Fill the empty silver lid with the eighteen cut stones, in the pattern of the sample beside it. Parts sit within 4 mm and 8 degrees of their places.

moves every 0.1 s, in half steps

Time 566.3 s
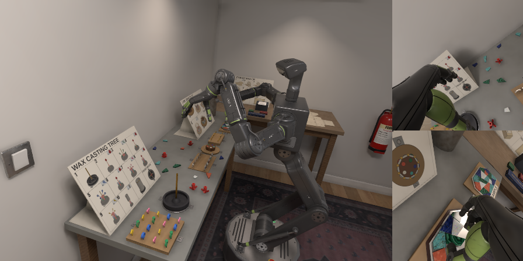C523 R572670694496599484521517596038t515510613i515583614m506543574r490540566l478539560e641601697 L508594506500600500595500468096t515512623i521394624m504394625r487393622l472396602e560603457

hold
R504504499
R508506498
R512506499
R512508499
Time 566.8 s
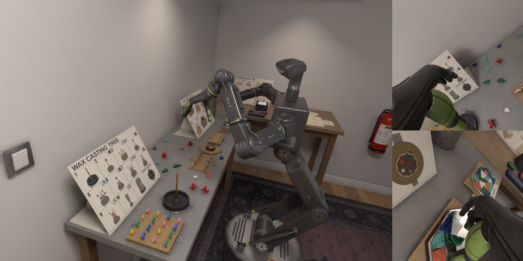C523 R573671693496599484521517596038t515510613i515583614m506543574r490540566l478539560e642601697 L508594506500600500595500468096t515512623i521394624m504394625r487393622l472396602e560603457

R512508497
R512508497
R510508499
R510508499
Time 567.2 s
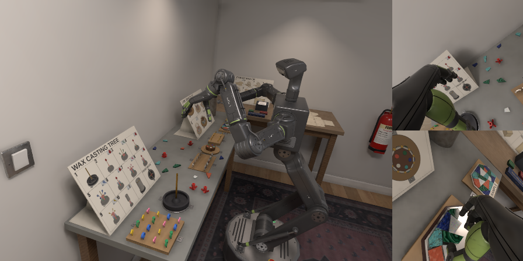C523 R575672693496599484521517596038t515510613i515583614m506543574r490540566l478539560e643602698 L508594506500600500595500468096t515512623i521394624m504394625r487393622l472396602e560603457

R512508499
R512508497
R512508497
R512506499
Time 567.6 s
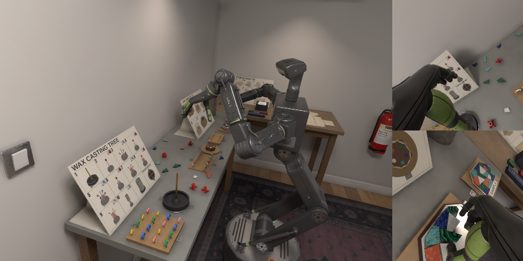C523 R578674692496599484520517596038t515510613i515583614m506543574r490540566l478539560e645602698 L508594506500600500595500468096t515512623i521394624m504394625r487393622l472396602e560603457

R510508499
R506510498
R502512499
R499510498
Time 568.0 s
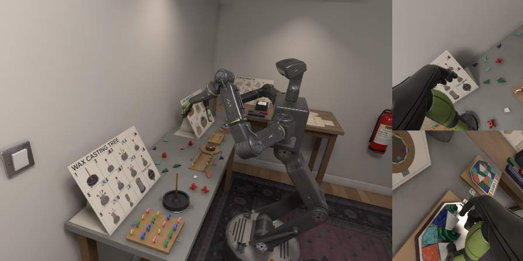C523 R579675692496599484521517596038t515510613i515583614m506543574r490540566l478539560e646603698 L508594506500600500595500468096t515512623i521394624m504394625r487393622l472396602e560603457

R498508499
R498506499
R498502499
R497502497
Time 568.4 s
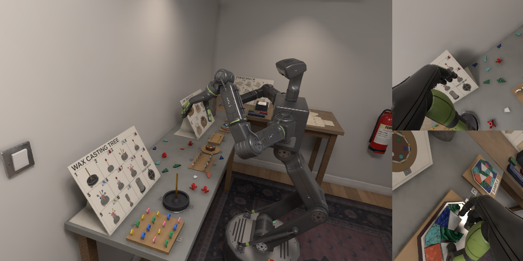C523 R578676692496599484521517596038t515510613i515583614m506543574r490540566l478539560e644603698 L508594506500600500595500468096t515512623i521394624m504394625r487393622l472396602e560603457

R497502497
R497502497
R497500497
R497500497
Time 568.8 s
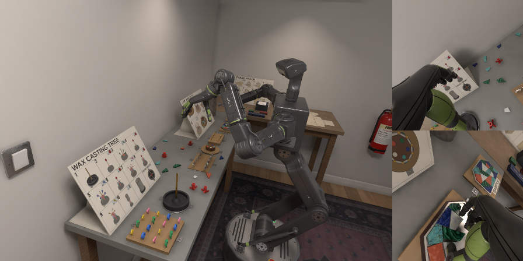C523 R577676691496599484521517596038t515510613i515583614m506543574r490540566l478539560e643603698 L508594506500600500595500468096t515512623i521394624m504394625r487393622l472396602e560603457

R498502499
R498502499
hold
hold
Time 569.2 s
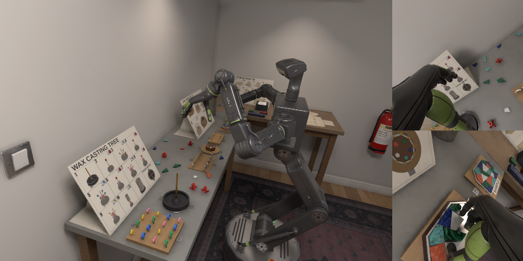C523 R576676691496599484521517596038t515510613i515584614m506543574r490540566l478539560e642603698 L508594506500600500595500468096t515512623i521394624m504394625r487393622l472396602e560603457

Ri500499501
hold
R504498501
R506494500
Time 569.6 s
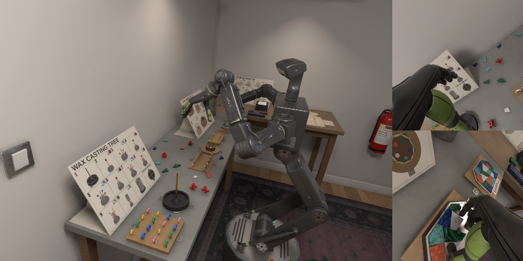C523 R576676691496599484521517596038t515510613i515583615m506543574r490540566l478539560e643603698 L508594506500600500595500468096t515512623i521394624m504394625r487393622l472396602e560603457

R506486498
R506480492500502500500
R502488472500514500500
R498498451500526500500e457492494
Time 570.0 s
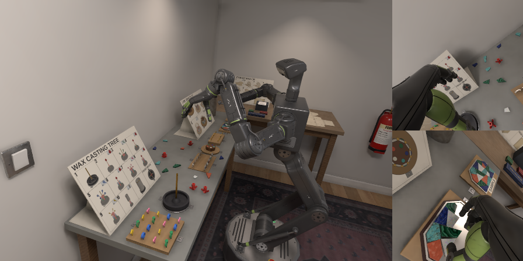C523 R577673688495599484525517595037t515510613i515583615m506543574r490540566l478539560e642603698 L509594506500600500595500468096t515512623i521394624m504394625r487393622l472396602e560603457

R495502441499532498500e443492491
R495502439499534498500e445496491
R497504438500534500500e449500490
R498504444500530500500
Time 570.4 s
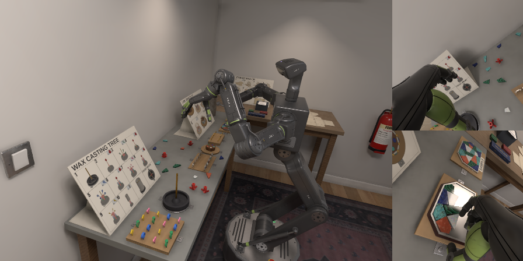C523 R576673675492599486548516586037t515510613i515583615m506543574r490540566l478539560e631602696 L508594506500600500595500468096t515512623i521394624m504394625r487393622l472396602e560603457

R501506466500518500500
R501508489
hold
hold
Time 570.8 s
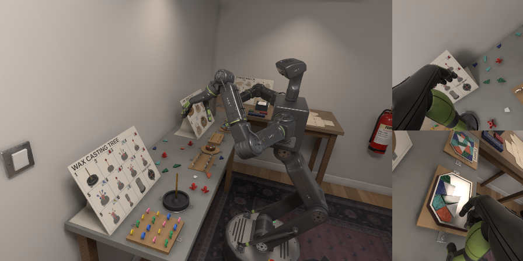C523 R575674671491599487555516582037t515510613i515583615m506543574r490540566l478539560e627603695 L508594506500600500595500468096t515512623i521394624m504394625r487393622l472396602e560603457

hold
hold
R502504501
R504508505
R504510507
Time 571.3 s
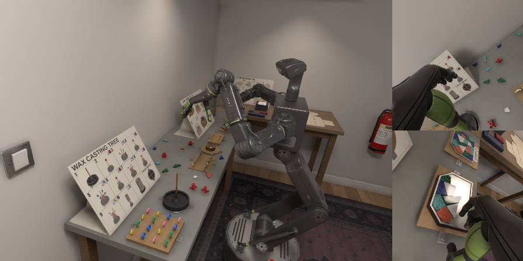C523 R576674671491599487555516582037t515510613i515583615m506543574r490540566l478539560e627603695 L508594506500600500595500468096t515512623i521394624m504394625r487393622l472396602e560603457

R501512504
R501512502
R498508501
R498504501
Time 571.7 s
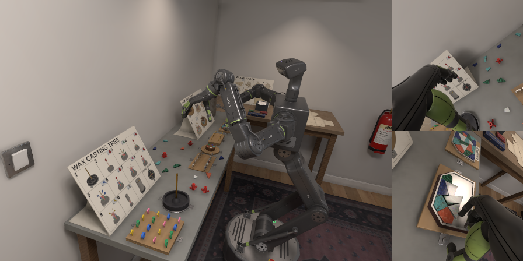C523 R575676672491599487555516582037t515510613i515583615m506543574r490540566l478539560e627604695 L508594506500600500595500468096t515512623i521394624m504394625r487393622l472396602e560603457

R496502501
hold
R498502501
R498502501i500500499
